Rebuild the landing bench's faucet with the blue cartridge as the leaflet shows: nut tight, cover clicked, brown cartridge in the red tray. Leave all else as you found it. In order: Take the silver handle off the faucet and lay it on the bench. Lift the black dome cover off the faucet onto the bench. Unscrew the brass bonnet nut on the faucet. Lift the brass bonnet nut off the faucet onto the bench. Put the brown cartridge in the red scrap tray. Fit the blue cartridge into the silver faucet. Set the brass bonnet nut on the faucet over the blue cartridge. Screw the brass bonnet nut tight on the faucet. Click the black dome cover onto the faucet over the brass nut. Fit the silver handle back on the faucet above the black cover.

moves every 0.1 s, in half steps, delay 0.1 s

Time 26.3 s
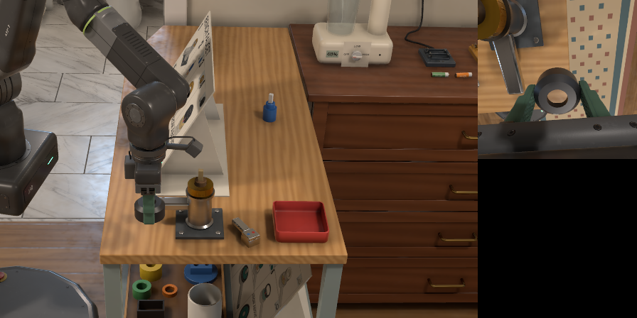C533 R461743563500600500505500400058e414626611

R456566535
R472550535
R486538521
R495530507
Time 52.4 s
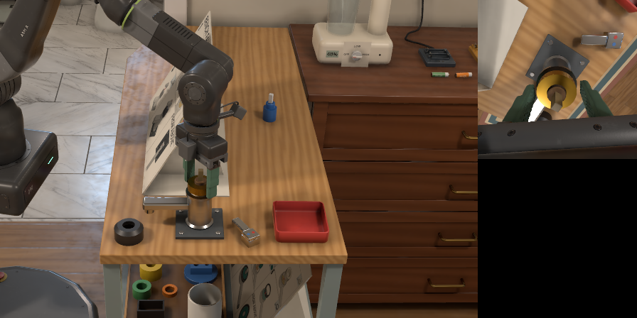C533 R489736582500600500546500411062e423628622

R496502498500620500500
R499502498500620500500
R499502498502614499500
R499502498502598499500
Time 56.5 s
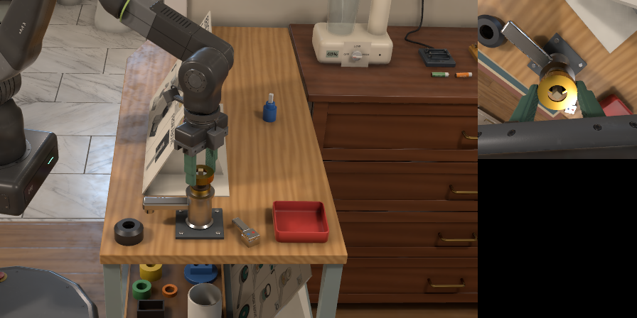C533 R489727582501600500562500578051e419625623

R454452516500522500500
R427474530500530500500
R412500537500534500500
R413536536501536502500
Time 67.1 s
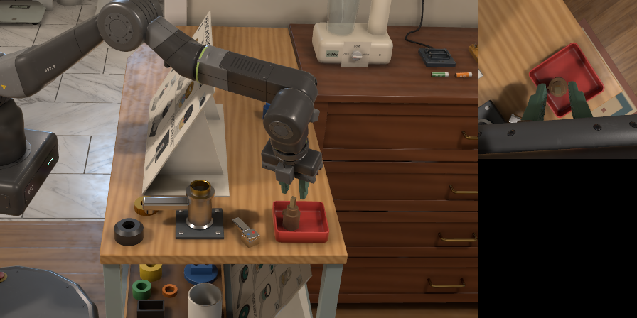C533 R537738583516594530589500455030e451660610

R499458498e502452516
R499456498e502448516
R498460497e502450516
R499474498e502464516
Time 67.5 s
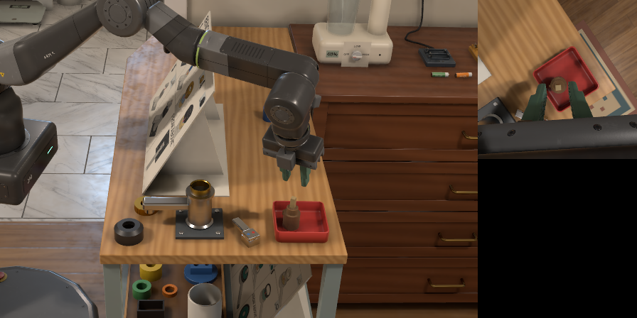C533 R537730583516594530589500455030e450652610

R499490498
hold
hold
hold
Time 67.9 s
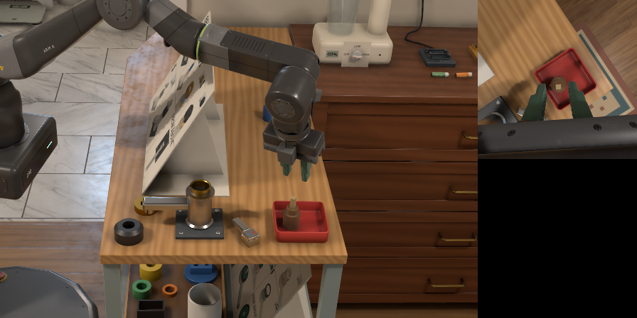C533 R537727583516594530589500455030e451649610

hold
R498488517498510501500
R497478541497520502500
R495476573494528505500
R492486593494534505503
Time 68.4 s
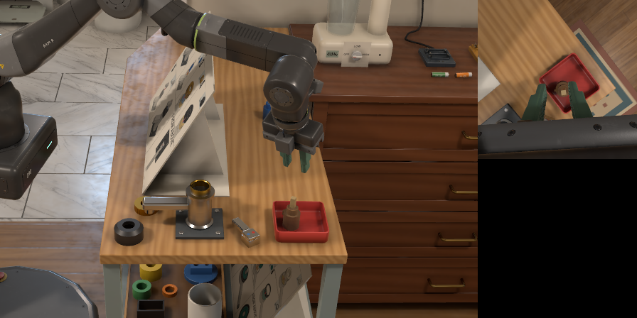C533 R537724592517595526583500443030e448641616

R494492605492540506500
R494496607492540506500
R494500607493540508500
R492502606495540507503
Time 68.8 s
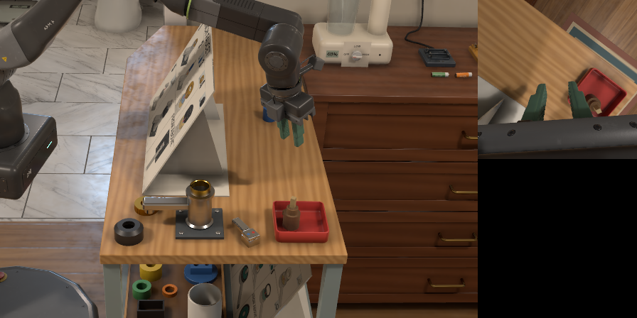C533 R536723615519597515563500422033e443631632

R492504609495540507500
R490506610496540508500
R492508609497542510500
R491510607497542510500
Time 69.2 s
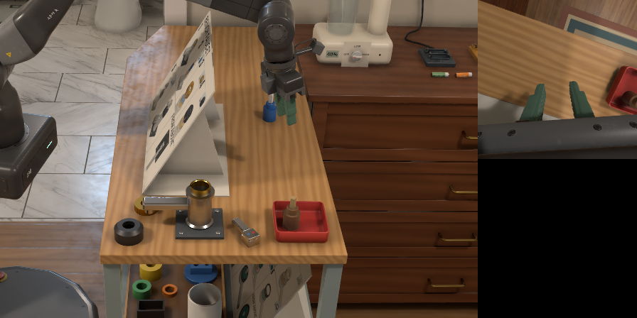C533 R535724636517598507540500408033e441628643

R491512607497540510500
R490514610497540510500
R490516610499540508500
R490516610500540510500
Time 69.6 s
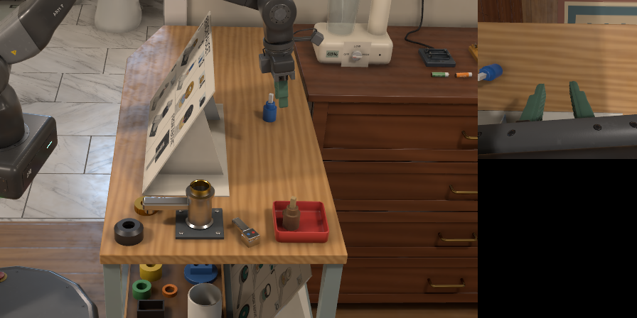C533 R533726659511599501511499401033e441629656

R489518608502540509500
R490524606502540509500
R490528600502540509500
R493532590503536508500
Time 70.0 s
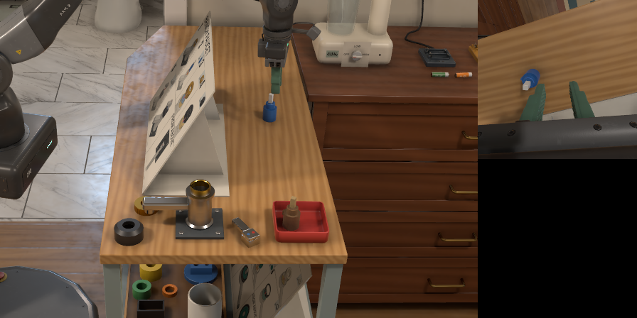C533 R532730683504600499481499402033e443634668

R494532566502528506500
R493530539504520505500
R495520517
hold
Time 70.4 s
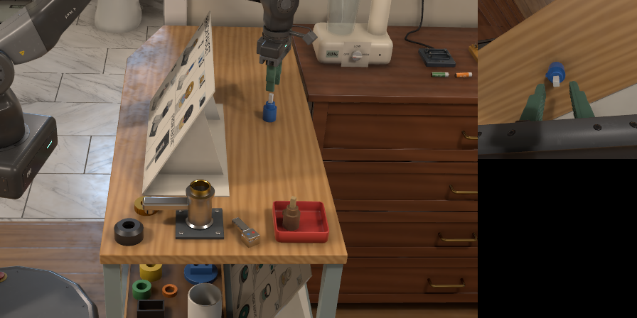C533 R531737696500600500463500407033e446640676

R498502497500500500500
hold
R498504497
R496520498500498500500
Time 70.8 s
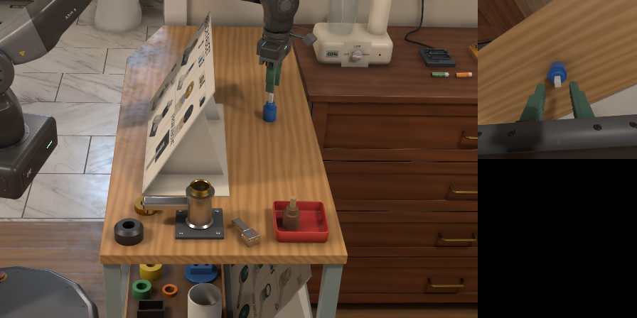C533 R531738696500600500463500407033e446641677

R493540498500496500500
R493550498500496500500
R496542498
R496526498
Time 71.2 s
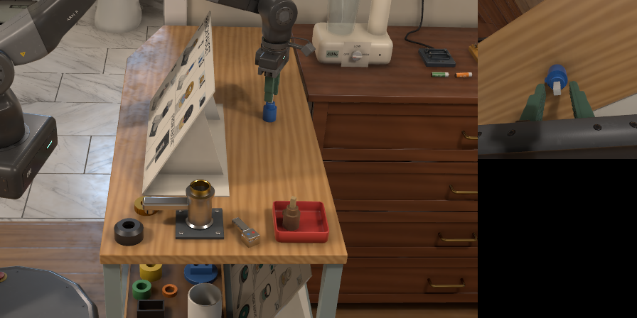C533 R530746696499600500465500406033e448644678

hold
hold
R499498498502500499467
hold
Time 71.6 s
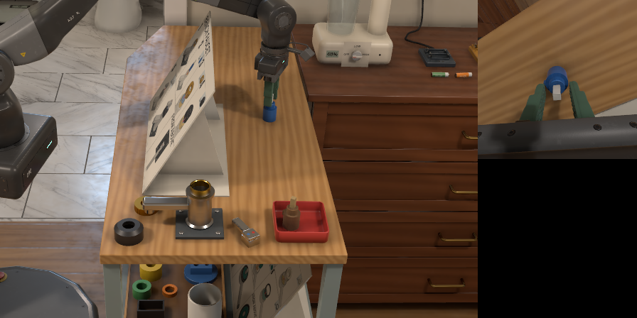C533 R530748696500600500465500406033e449645678

hold
hold
hold
hold
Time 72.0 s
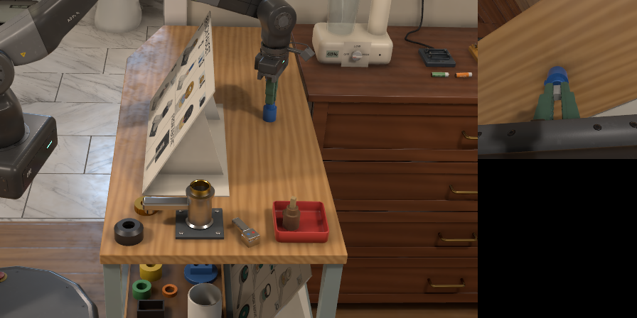C533 R530747696500600500465500406009e449644678

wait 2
R497482487500494500500
R500464472500486500500
R501456438500474500500
R502462409500462500500
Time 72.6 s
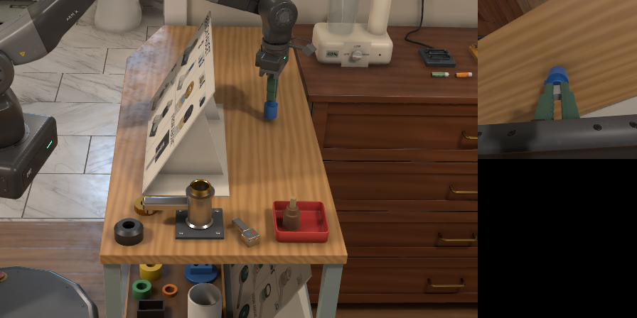C533 R531741690500600500475500403009e447641674

R502466391500456500500
R501470389500456500500
R500472388500456500500
R497472387497454500500
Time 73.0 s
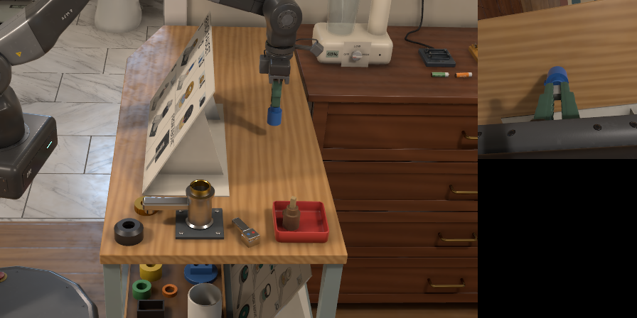C533 R531735667500600501507501400009e447636662

R496474386497454500500
R494474387500454500500
R491476387500456500500
R489476386500456500500
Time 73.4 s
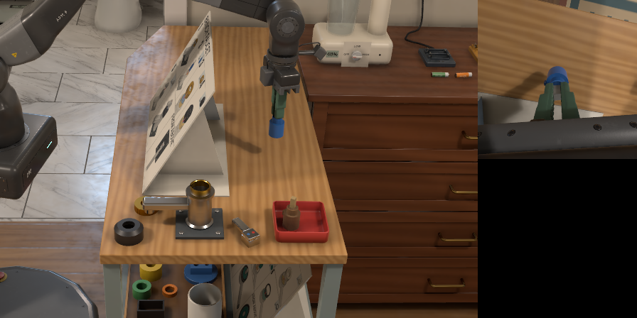C533 R531729643500600500540500408009e445633650

R486478386500454500500
R484478387500454500500
R480478388498454501500
R474478388498454501500
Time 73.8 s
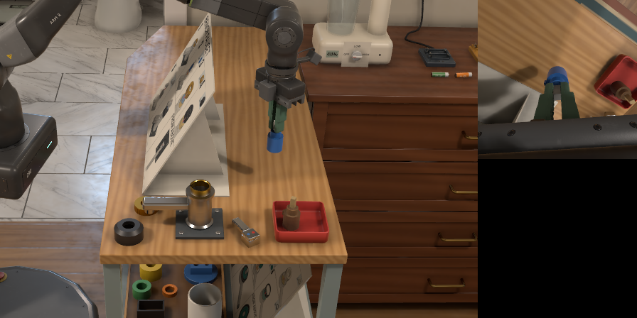C533 R528725622500600500565500424009e444631641

R468480390499454498500
R462482392499456498500
R452484395500456500500
R441486401500454500500
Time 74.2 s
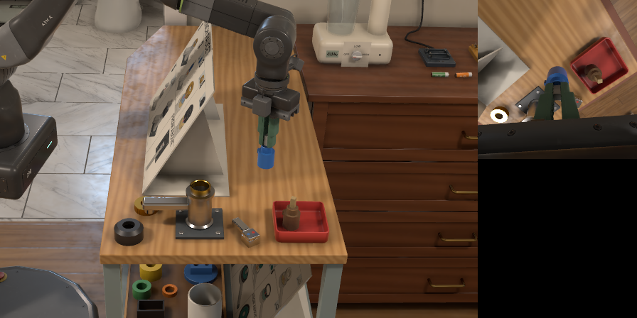C533 R520720596500600500588500453009e440629627

R427490412500454500500
R413494429498454501500
R401500456498456501500
R395504481500458500500
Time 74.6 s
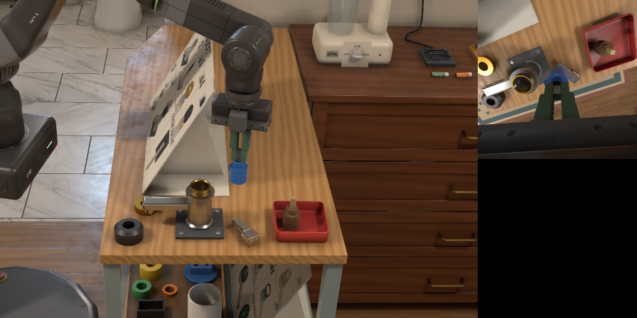C533 R502719581500600500599500485009e430621621

R412506499500464500500
R438506509500474500500
R468506508
R488502502501496502500
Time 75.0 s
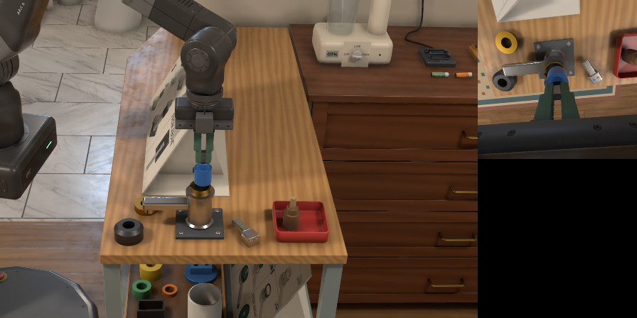C533 R489720582501600500600499504009e421615623

R498502497
R499502496500500500500
hold
R497502500
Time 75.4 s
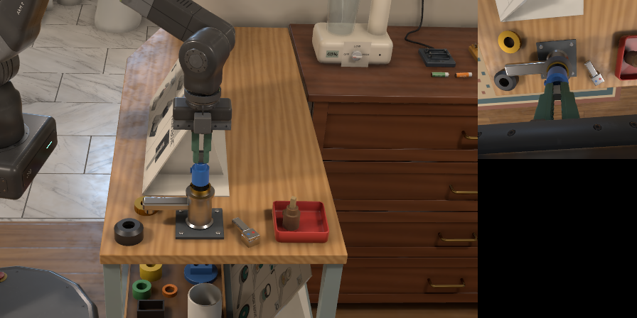C533 R488720582500600500600500505009e421615622

R499506498
R499514498
R499524498
R499532498
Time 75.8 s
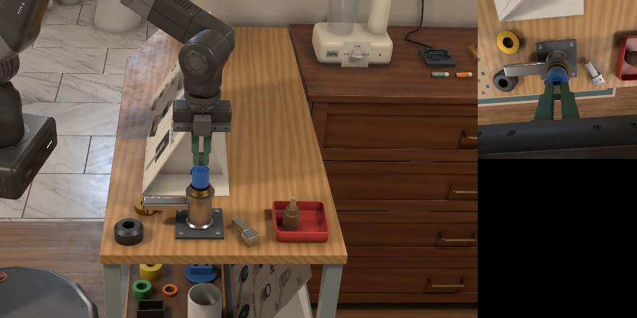C533 R488722582500600500600500505009e422616622

R499536498
R499536498
R498530497
R498524497
